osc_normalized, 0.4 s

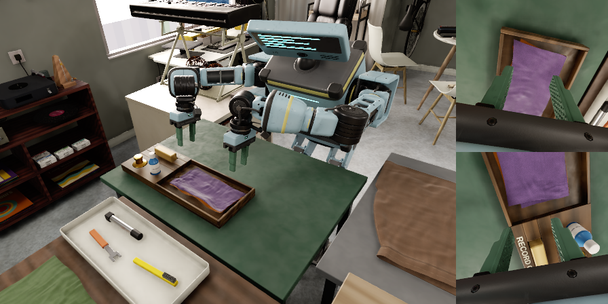R 582 -242 159, 16 3 -99, 99 1 16, 50. L 583 12 157, 15 -1 -99, 99 2 15, 50. Base. Camera 1206 545 755, -61 -57 -55, -65 76 -6

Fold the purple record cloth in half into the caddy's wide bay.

[-0.080, -0.011, 0.052, 0.000, 0.000, 0.000, 0.09, -0.084, 0.007, 0.052, -0.001, -0.009, 0.000, 0.09, 0.000, 0.000, 0.000]
